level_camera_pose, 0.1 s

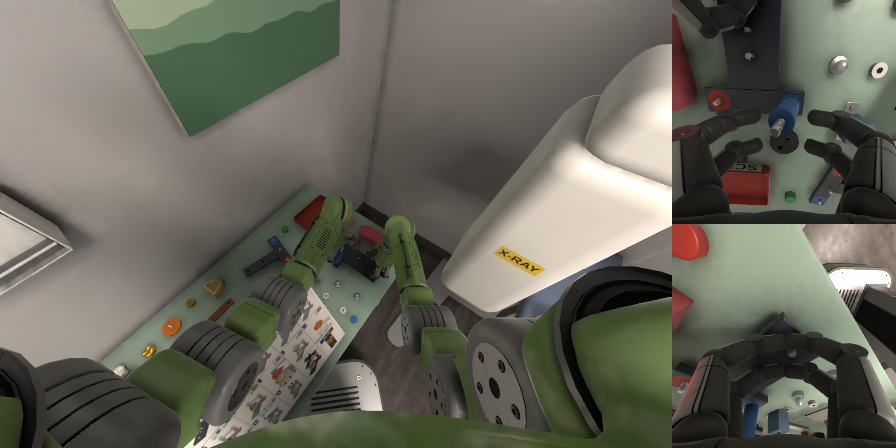R 141 865 380, -21 97 -10, 18 -7 -98, 0, tips 18 -5 127, 18 6 128, -18 6 129, -18 -5 130. L 2 810 429, 0 100 1, -61 0 -79, 46, tips 18 31 130, 18 -31 131, -18 -31 130, -18 31 131. Base. Head -7 56. Camera 1683, 0 83 56, 100 0 0
R535716345479597490518493402000t500500500i500500500m500500500r500500500 L501702357500600501439500421046t500500500i500500500m500500500r500500500 B500500500 E500500

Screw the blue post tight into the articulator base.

R535718344477597488518492402000t500506498i500488495m500489493r500512493 L501703357500600501439500421046i500500499r500500499
